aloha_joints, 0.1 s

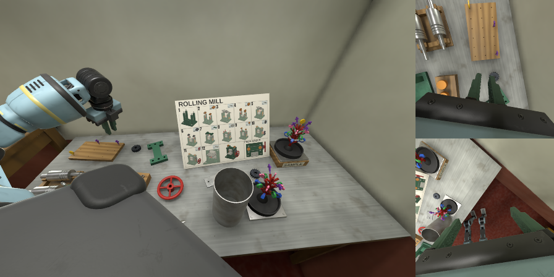R joints 137 37 -81 77 -76 116 -136, 535 -257 384, 0 0 -100, 0 -100 0, 110. L joints 139 103 -105 106 71 -105 104, 307 653 167, -7 27 -96, 97 25 0, 17. Torso joints 425. Base. Head 36 41. Camera 172 50 522, 61 44 -66, 59 -81 0
[2.434, 1.801, -1.826, 1.844, 1.244, -1.831, 1.809, 0.15, 2.395, 0.642, -1.409, 1.336, -1.335, 2.020, -2.370, 1.00, 0.425, 0.000, 0.000, 0.000, 0.630, 0.717]

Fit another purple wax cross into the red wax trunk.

[2.422, 1.791, -1.833, 1.651, 1.130, -1.798, 1.740, 0.15, 2.395, 0.642, -1.409, 1.335, -1.335, 2.021, -2.370, 1.00, 0.425, 0.000, 0.000, 0.000, 0.630, 0.717]
